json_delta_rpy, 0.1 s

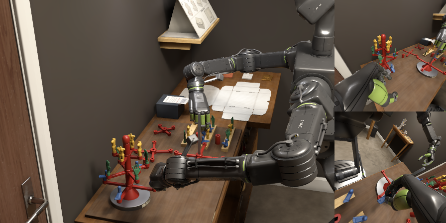R 423 -75 140, 1 -1 -100, -43 90 -1, 1, tips 16 39 124, 24 55 125, 6 56 125, -10 43 56, -22 41 51. L 415 353 164, -19 -58 -79, -95 31 0, 22, tips 15 -21 124, 15 -73 125, 7 -43 74, -10 -40 66, -22 -39 60. Base. Camera 82 1457 926, 27 -87 -42, -96 -29 -3

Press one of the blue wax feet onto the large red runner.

{"right": {"position": {"x": -2.2, "y": 3.8, "z": -4.3}, "rotation": {"roll": 0.0, "pitch": 0.0, "yaw": -0.2}, "grip": 0.00, "thumb": {"thumb_x": -0.8, "thumb_y": -1.0, "thumb_z": 0.1}}, "left": {"grip": 0.24}}
